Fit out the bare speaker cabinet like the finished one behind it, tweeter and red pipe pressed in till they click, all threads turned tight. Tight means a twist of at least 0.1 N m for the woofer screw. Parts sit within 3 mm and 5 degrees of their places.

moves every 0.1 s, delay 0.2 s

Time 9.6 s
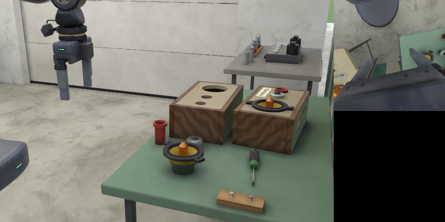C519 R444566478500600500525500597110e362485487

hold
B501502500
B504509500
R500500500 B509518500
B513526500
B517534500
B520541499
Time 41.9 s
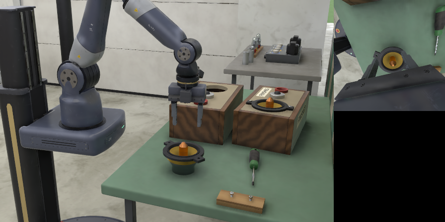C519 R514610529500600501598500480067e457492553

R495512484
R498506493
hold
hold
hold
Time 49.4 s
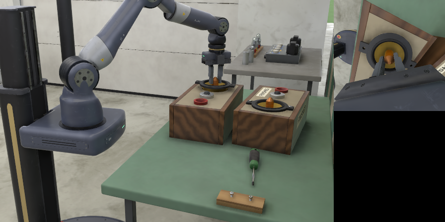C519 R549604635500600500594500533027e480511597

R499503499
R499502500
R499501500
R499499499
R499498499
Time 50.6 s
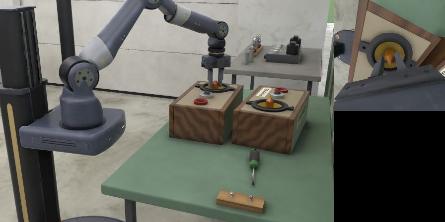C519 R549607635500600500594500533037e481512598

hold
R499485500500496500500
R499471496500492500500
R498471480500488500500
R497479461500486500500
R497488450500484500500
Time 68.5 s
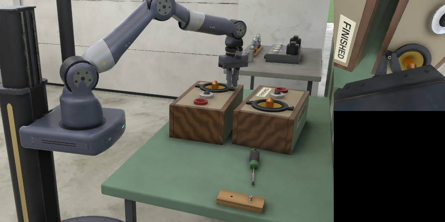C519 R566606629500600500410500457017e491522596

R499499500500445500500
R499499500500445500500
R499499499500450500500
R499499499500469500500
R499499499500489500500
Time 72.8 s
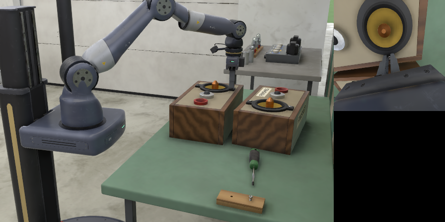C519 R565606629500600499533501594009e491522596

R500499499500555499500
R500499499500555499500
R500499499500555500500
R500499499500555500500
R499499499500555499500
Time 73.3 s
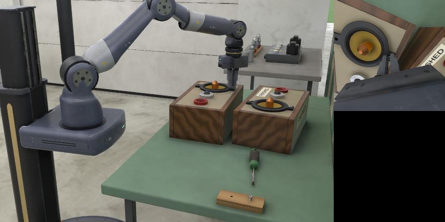C519 R565606629500600500598500518009e491522596

R499499499500555499500
R499499499500554500500
R499499499500543500500
R499499499500520500500
hold
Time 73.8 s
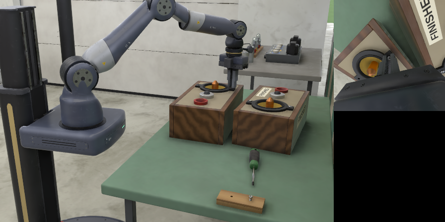C519 R566606629500600500567500426009e491522596

hold
R499499499500477500510
R499499499500454500507
R499499499500446500500
R499499499500445500500
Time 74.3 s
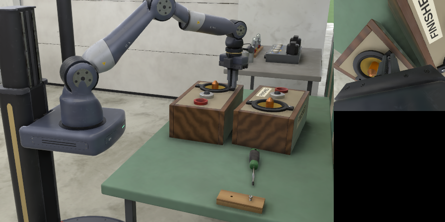C519 R566606629500600500577500436015e491522596

R499499499500445500500
R499499499500445500500
R499499500500446500500
R499499500500445500500
R498499499500445500500
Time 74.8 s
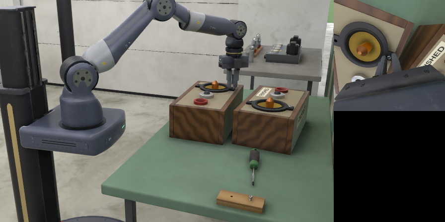C519 R566606629500600500594500534016e491522596

R498499499500446500500
R499499500500446500500
R499500500500445500500
R499500499500445500500
R499499499500445500500
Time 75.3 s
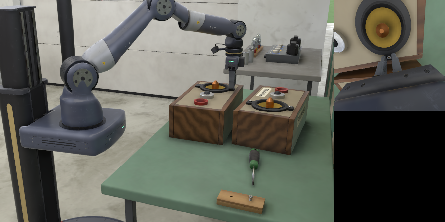C519 R565606629500600499518501598016e491522596

R499498499500446500500
R499499499500446500500
R499499499500445500500
R499499500500446500500
R499499500500445500500
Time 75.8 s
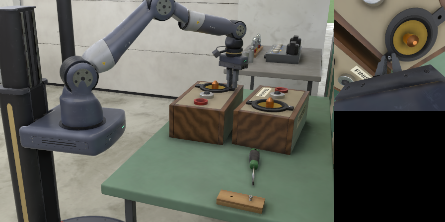C519 R565606629500600500424501565016e491522596

R499499499500445500500
R499499499500445500500
R499499499500445500500
R499499500500445500500
R499499499500446500500
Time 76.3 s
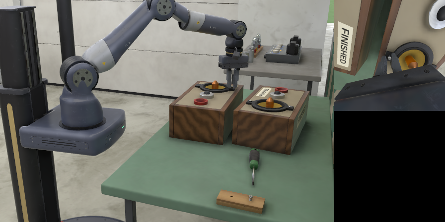C519 R566606629500600500406500467016e491522596

R499499499500445500500
R499499499500445500500
R499499500500445500500
R499499500500449499500
R499499499500468499500
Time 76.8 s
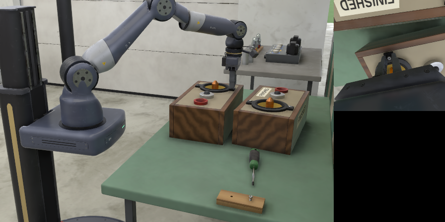C519 R566606629500600500481500402016e491522596

R499499499500489500500
hold
hold
R499499499500501500484
hold
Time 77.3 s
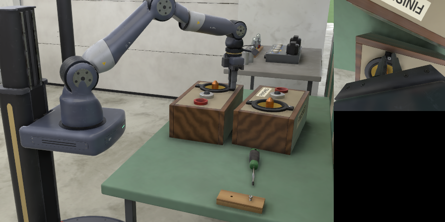C519 R566606629500600499520499402016e491522596

hold
hold
R499499499500504500500
R499499499500523500500
R499499499500543499500
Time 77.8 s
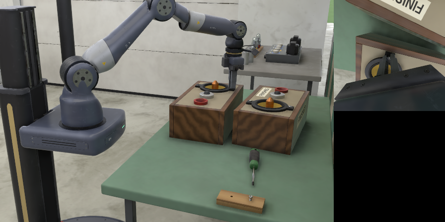C519 R566606629500600500519500402010e491522596

R499499499500553499500
R499499499500555500500
R499499500500555500500
R499499500500552500500
R499499500500539500500
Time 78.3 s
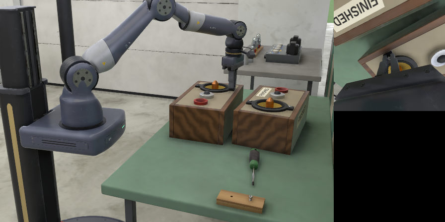C519 R566606629500600500438500421010e491522596

R499499500500525500500
R499499500500520499500
R499499500500518500500
R499499500501518500500
R499499500501521499500
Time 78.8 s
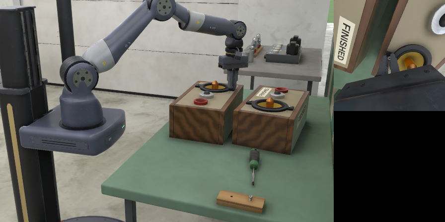C519 R565606629500600499404500471010e491522596

R499499500500533500500
R499499500500547500500
R499499500500553499500
R500499500501552499500
R500499500501539500500
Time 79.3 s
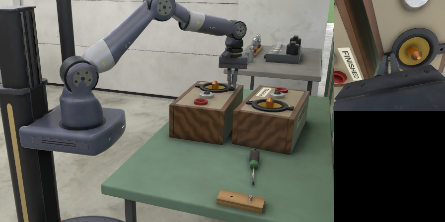C519 R565606629500600499406500534010e491522596

R500499500500526500500
R500499500500520499500
R500499500501519499500
R500499500501518499500
R500499500500520499500
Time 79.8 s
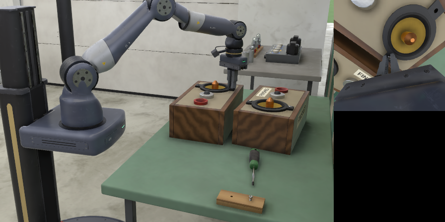C519 R565606629500600499443500582010e491522596

R500499500500533500500
R500499500500547500500
R500499499500554499500
R500499499500555499500
R500499499500554499500
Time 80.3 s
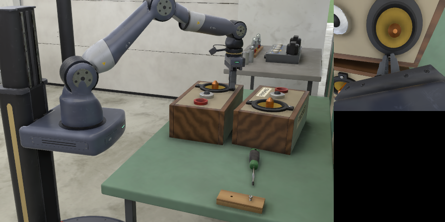C519 R565606629500600499503501600010e491522596

R500499499500555499500
R500499499500555499500
R500499499500555499500
R500499499500555500500
R500499499500554500500
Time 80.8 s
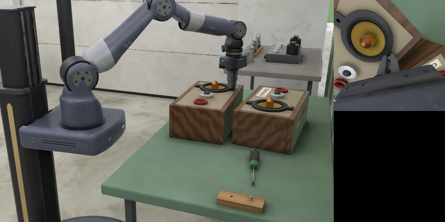C519 R565606629500600500593500538010e491522596

R499499499500555499500
R499499499500555499500
R499499499500555500500
R499499499500551500500
R499499499500532500500
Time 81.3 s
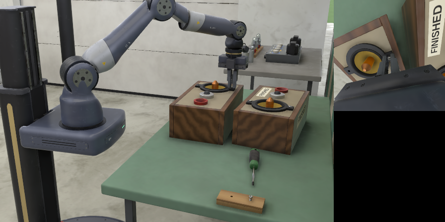C519 R565606629500600500585500448010e491522596

hold
hold
R499499499500500500500
hold
R499499499500496500510
R499499499500477500507
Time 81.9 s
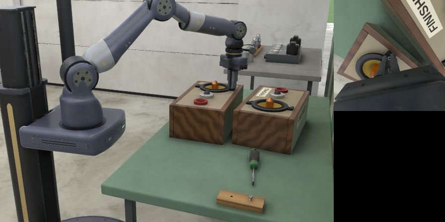C519 R566606629500600500559500420010e491522596

R499499499500456500500
R499499500500447500500
R499499500500446500500
R499499499500445500500
R499499499500445500500
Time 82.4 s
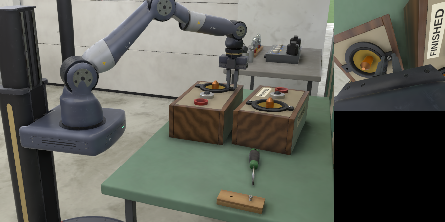C519 R566607629500600500596500472017e491522596

R499499499500445500500
R498499500500445500500
R498499500501446500500
R499499499501445500500
R499499499500446500500
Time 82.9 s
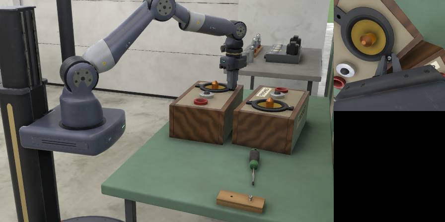C519 R565607629500600499572500570017e491522596

R499499499500445500500
R499499500500445500500
R499499499500445500500
R499499499500445500500
R499499499500446500500
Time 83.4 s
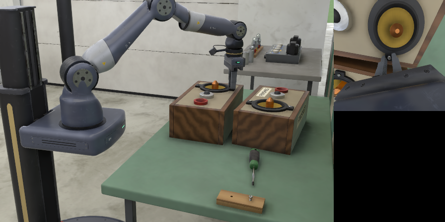C519 R565607629500600500476500597017e491522596

R499499500500446500500
R499499500500446500500
R499499499500445500500
R499499499500445499500
R499499499500445499500
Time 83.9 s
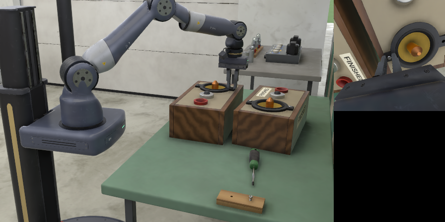C519 R566607629500600500404500529017e491522596

R499499500500446500500
R499499499500445500500
R499499499500445500500
R499499499500445500500
R499499500500445500500
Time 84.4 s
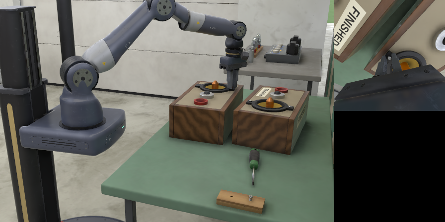C519 R566607629500600500427500432017e491522596

R499499500500444500500
R499499499500449500500
R499499499500469500500
hold
hold
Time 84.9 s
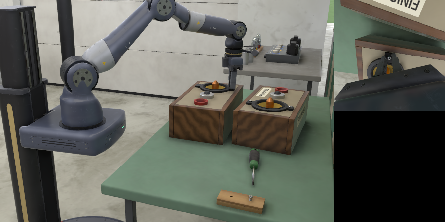C519 R566607629500600500516500401017e491522596

R499499499500500500500
hold
R499499499500500500484
hold
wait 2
R499499499500504499500
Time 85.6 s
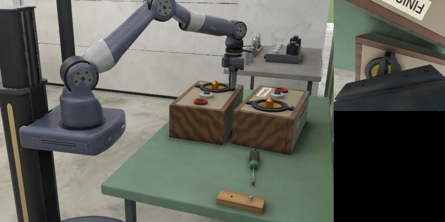C519 R566607629500600500520500402010e491522596

R499499499500523499500
R499499499500544500500
R499499499500553500500
R499499500500554500500
R499499500500554500500
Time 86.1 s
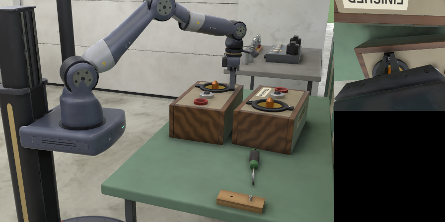C519 R566607629500600500475500403010e491522596

R499499500500555500500
R499499500500555499500
R499499500500555499500
R499499500501555500500
R499499500501555500500
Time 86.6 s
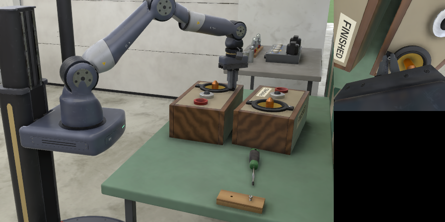C519 R565607629500600499404500472010e491522596

R499499500500555500500
R499499500500555500500
R500499500500555499500
R500499500500555499500
R500499500500554499500
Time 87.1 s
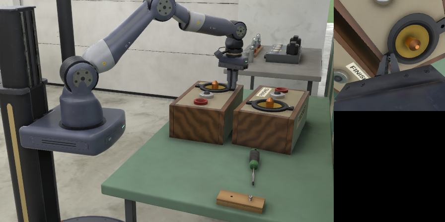C519 R565607629500600499428500569010e491522596

R500499500500554499500
R500499500500555499500
R500499499500556499500
R500499499500556499500
R500499499500555499500
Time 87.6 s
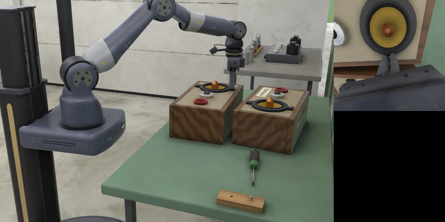C519 R565607629500600499523501597010e491522596

R500499499500554499500
R500499499500555499500
R500499499500555499500
R500499499500555499500
R499499499500555499500
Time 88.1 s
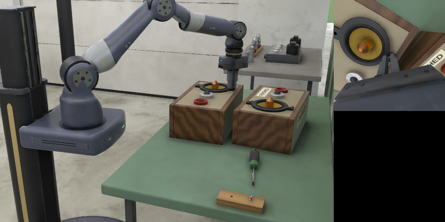C519 R565607629500600499596500529010e491522596

R499499499500555499500
R499499499500555500500
R499499499500550500500
R499499499500531500500
hold
